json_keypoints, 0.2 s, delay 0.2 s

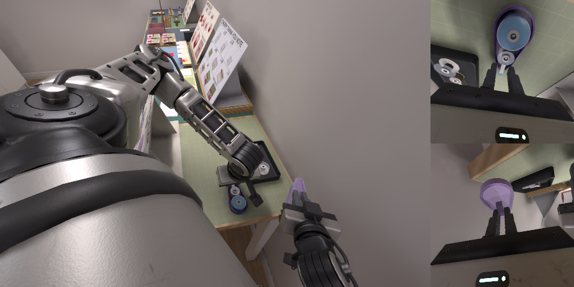R 411 112 87, 72 56 -41, -61 79 0, 11. L 324 279 26, 13 27 -95, -90 43 -1, 24. Base. Head 53 47. Camera 88 64 542, 42 55 -73, 80 -61 0
{"right": {"points": [324.4, 45.6, 136.4, 420.3, 100.1, 86.7, 401.3, 124.6, 86.8]}, "left": {"points": [307.7, 247.2, 140.9, 303.9, 288.7, 26.3, 343.6, 269.9, 26.6]}, "base": [0.0, 0.0, 0.000], "head": [0.921, 0.814]}

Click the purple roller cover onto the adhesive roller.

{"right": {"points": [324.4, 45.6, 136.6, 417.0, 104.5, 87.0, 404.8, 120.3, 87.0]}, "left": {"points": [308.1, 248.0, 154.8, 304.3, 289.4, 40.1, 343.9, 270.6, 40.3]}}
